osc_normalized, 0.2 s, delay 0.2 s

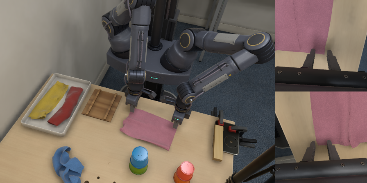R 362 10 25, 1 0 -100, 100 -7 1, 30. L 381 230 25, 1 0 -100, -100 9 -1, 30. Base. Camera 1049 193 988, -63 -16 -76, -31 95 6

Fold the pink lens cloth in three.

[0.000, 0.001, -0.016, -0.002, 0.002, 0.015, 0.46, 0.000, -0.002, -0.019, 0.000, 0.000, 0.000, 0.45, 0.000, 0.000, 0.000]
